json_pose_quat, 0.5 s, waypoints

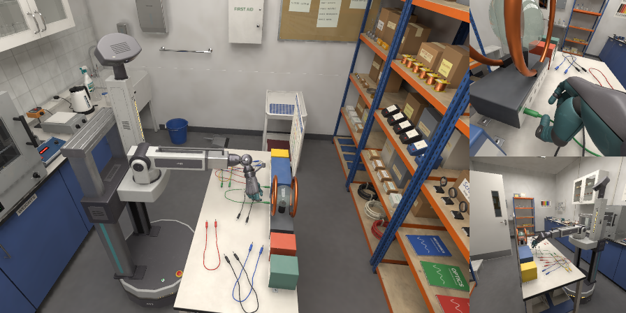R 712 -84 66, 47 -5 -88, -11 -99 0, 9, tips 17 28 104, 18 68 105, 6 36 84, -8 31 78, -18 32 70. Base. Camera 617 -1180 1152, -4 81 -59, 100 6 1
{"arm": {"position": [0.712, -0.084, 0.066], "rotation": [0.014, 0.969, -0.056, 0.242], "gripper": 0.009, "thumb": [0.017, 0.028, 0.104], "index": [0.018, 0.068, 0.105], "middle": [0.006, 0.036, 0.084], "ring": [-0.008, 0.031, 0.078], "little": [-0.018, 0.032, 0.070]}, "base": [0.000, 0.000, 0.000]}

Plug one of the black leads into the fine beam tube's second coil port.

{"arm": {"position": [0.712, -0.086, 0.066], "rotation": [0.013, 0.969, -0.056, 0.242], "middle": [0.007, 0.036, 0.086], "ring": [-0.009, 0.031, 0.077], "little": [-0.017, 0.033, 0.071]}, "base": [-0.001, 0.011, 0.000]}
